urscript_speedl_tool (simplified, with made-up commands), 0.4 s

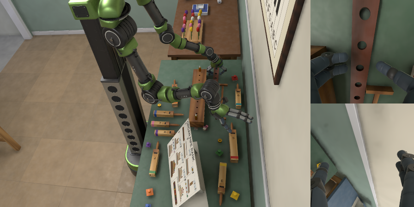R 244 1063 725, 73 55 -40, 51 -84 -21, 126, tips 0 -75 146, 12 74 147, -12 74 147. L 262 1458 1476, 0 100 0, 98 0 -20, 47, tips 0 33 130, 12 -31 130, -12 -32 130. Base. Camera 1481, -11 76 64, 99 14 0

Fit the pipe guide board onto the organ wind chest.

right: speedl(in_tool([0.000, 0.000, 0.001, 0.00, 0.00, 0.00]), a=5)
right: rq_move(0)
right: set_thumb([0.000, 0.000, 0.000])
right: set_index([0.000, 0.000, 0.000])
right: set_middle([0.000, 0.000, 0.000])
left: speedl(in_tool([0.000, 0.002, 0.039, 0.00, 0.00, 0.00]), a=5)
left: rq_move(159)
left: set_thumb([0.000, 0.000, 0.000])
left: set_index([0.000, 0.000, 0.000])
left: set_middle([0.000, 0.000, 0.000])
set_base([0.000, 0.000, 0.000])
